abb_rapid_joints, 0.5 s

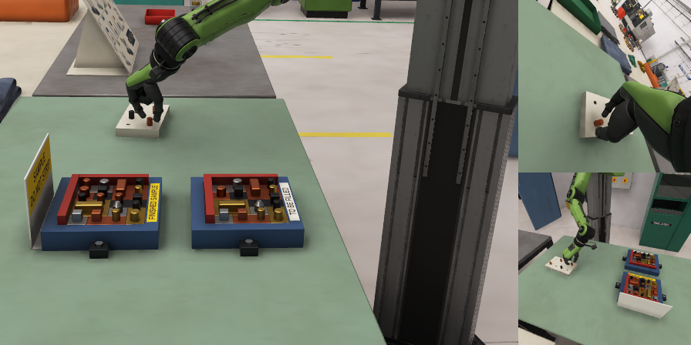R joints 4 39 64 -82 81, 326 -581 46, -26 1 -97, -7 -100 1, 12, tips 15 28 124, 15 66 126, 6 43 74, -10 41 66. Torso joints 933. Base. Camera 1572 297 558, -83 -40 -39, -45 89 4
MoveAbsJ [4.4,38.8,64.1,-82.3,81.3], vmax, fine, tool0;
g_MoveTo 11.8;
Set_thumb [15.2,27.8,124.3];
Set_index [15.5,66.0,125.5];
Set_middle [6.5,43.2,74.3];
Set_ring [-10.0,40.5,65.5];
Set_torso [933.4];
Set_base [0.0,0.0,0.0];

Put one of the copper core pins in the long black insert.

MoveAbsJ [4.6,38.5,62.7,-80.2,80.8], vmax, fine, tool0;
g_MoveTo 0.0;
Set_thumb [15.3,35.3,124.3];
Set_index [16.5,55.3,125.7];
Set_middle [6.1,43.3,74.7];
Set_ring [-9.9,40.5,65.6];
Set_base [0.2,0.0,0.0];
